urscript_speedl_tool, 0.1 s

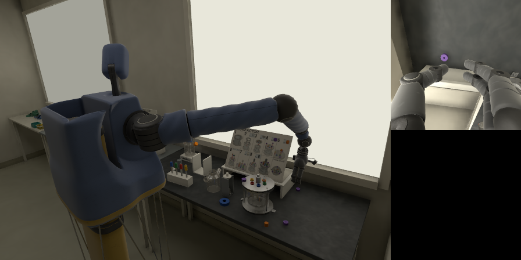R 586 835 1377, -3 99 10, -61 6 -79, 34, tips 0 -29 176, 15 28 178, -15 28 178. Base. Camera 954, -2 33 95, 100 6 0

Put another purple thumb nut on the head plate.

speedl(in_tool([-0.002, -0.112, 0.066, 0.00, 0.00, -0.04]), a=5)
rq_move(198)
set_thumb([0.000, 0.000, 0.000])
set_index([0.000, 0.000, 0.000])
set_middle([0.000, 0.000, 0.000])
set_base([0.000, 0.000, 0.00])
